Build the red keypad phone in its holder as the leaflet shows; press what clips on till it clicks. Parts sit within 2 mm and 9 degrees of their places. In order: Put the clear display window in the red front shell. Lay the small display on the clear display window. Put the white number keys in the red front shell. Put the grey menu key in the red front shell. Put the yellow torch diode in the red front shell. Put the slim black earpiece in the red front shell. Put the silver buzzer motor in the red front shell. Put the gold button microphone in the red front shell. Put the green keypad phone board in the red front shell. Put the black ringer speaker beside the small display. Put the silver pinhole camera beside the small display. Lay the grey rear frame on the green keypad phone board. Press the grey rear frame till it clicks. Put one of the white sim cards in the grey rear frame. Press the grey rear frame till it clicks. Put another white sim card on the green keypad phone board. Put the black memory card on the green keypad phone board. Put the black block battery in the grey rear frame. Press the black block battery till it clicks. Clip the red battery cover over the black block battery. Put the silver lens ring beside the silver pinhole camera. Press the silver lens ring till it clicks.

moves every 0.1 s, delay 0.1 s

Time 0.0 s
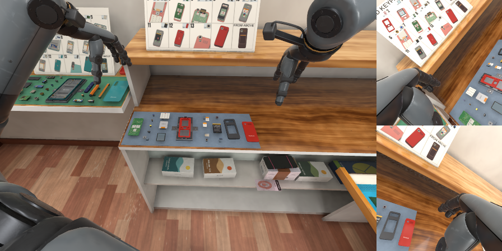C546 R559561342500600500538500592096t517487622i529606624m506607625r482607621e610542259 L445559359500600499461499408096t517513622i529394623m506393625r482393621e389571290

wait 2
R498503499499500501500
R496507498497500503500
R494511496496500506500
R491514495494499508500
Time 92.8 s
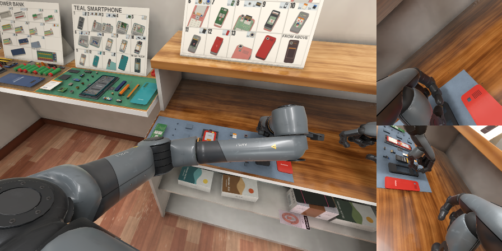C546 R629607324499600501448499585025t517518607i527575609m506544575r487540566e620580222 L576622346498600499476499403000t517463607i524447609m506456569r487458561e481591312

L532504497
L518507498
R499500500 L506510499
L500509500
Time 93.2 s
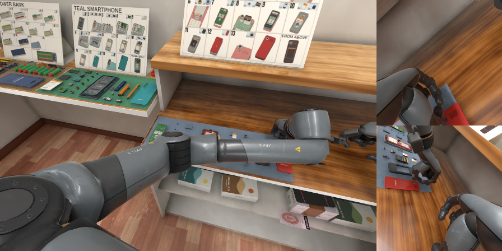C546 R629607324499600501448499585025t517518607i527575609m506544575r487540566e620580222 L585625345499600499476499403000t517463607i524447609m506456569r487458561e489588309

L499506501
L499503500t501497499m500500499
hold
hold
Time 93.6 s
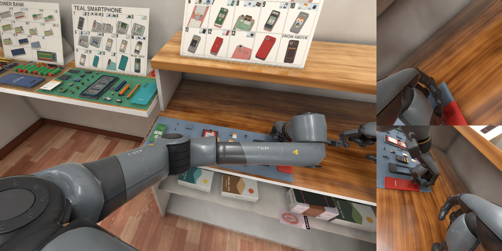C546 R629607324499600501448499585025t517518607i527575609m506544575r487540566e620580222 L585627345499600499476499403000t518463608i524447609m506456568r487458561e489589309

hold
L500500500
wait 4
L500501500
L500503500
L500503500
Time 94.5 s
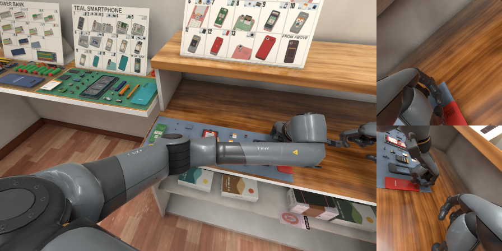C546 R629607324499600501448499585025t517518607i527575609m506544575r487540566e620580222 L585627345499600499476499403000t518463608i524447609m506456568r487458561e489589309

L499502499t500498499
L499501499t500499500i500501500
L500501500501500500500t500501500i500499500
Lt500502500i500498500
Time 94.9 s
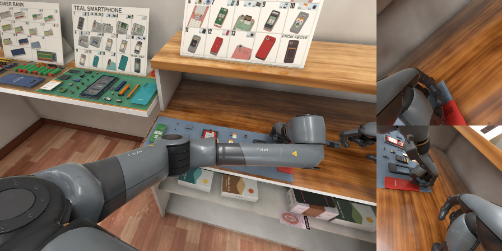C546 R629607324499600501448499585025t517518607i527575609m506544575r487540566e621580222 L585628345499600499476499403000t517463608i524447610m506456568r487458561e489589309

L500500500t500503500i500497500
Lt500504500i500495500m500500503r500501502
Lt500502500m500500504r500501503
Lm500500505r500501504
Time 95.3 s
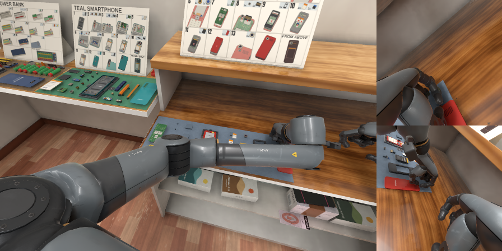C546 R629607324499600501448499585025t517518607i527575609m506544575r487540566e620580222 L585628345499600500476500403000t517466608i525443609m506457569r487459562e489589309

Lm500500504r500500504
L502500500r500500503
L504500500m500500502
L503499501
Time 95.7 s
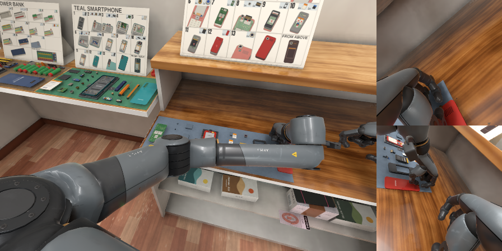C546 R629607324500600501448499585025t517518607i527575609m506544575r487540566e621580222 L585629345499600500476500403001t517466608i525441609m506457574r487459566e490589308

L501499502
L501500503
L501500503
L501500503
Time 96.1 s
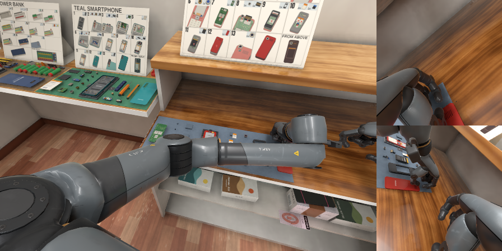C546 R629607324500600501448499585025t517518607i527575609m506544575r487540566e621580222 L586628346499600500476500403001t517466608i525441609m506457575r487459566e490588308

L501500503
L500500503
L500500503
L500500503
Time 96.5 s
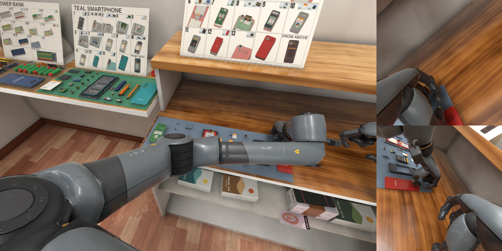C546 R629607324499600501448499585025t517518607i527575609m506544575r487540566e620580222 L586629347499600500476500403001t517466608i525441609m506457575r487459566e491588308

L501499503
hold
hold
hold
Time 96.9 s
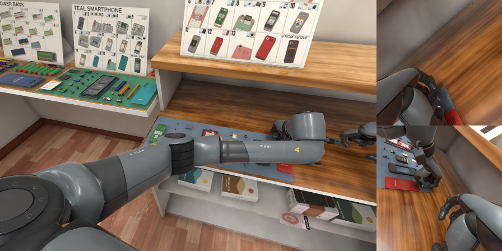C546 R629607324499600501448499585025t517518607i527575609m506544575r487540566e620580222 L587628348499600500476500403001t517466608i525441609m506457575r487459566e491587308

hold
hold
hold
hold
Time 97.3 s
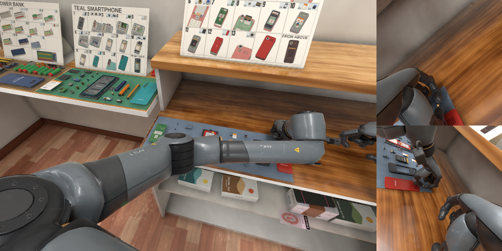C546 R629607324499600501448499585025t517518607i527575609m506544575r487540566e620580222 L587628348499600500476500403001t517466608i525441609m506457575r487459566e491587308

hold
hold
hold
hold
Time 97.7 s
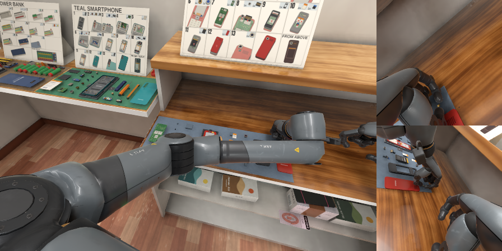C546 R629607324499600501448499585025t517518607i527575609m506544575r487540566e620580222 L587628348499600500476500403001t517466608i525441609m506457575r487459566e491587308

hold
hold
hold
hold
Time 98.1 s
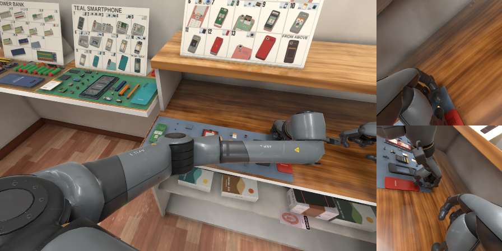C546 R629607324499600501448499585025t517518607i527575609m506544575r487540566e620580222 L587628348499600500476500403001t517466608i525441609m506457575r487459566e491587308

hold
hold
hold
hold
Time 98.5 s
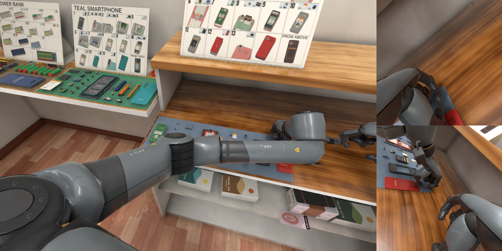C546 R629607324499600501448499585025t517518607i527575609m506544575r487540566e620580222 L587628348499600500476500403001t517466608i525441609m506457575r487459566e491587308

hold
hold
hold
hold
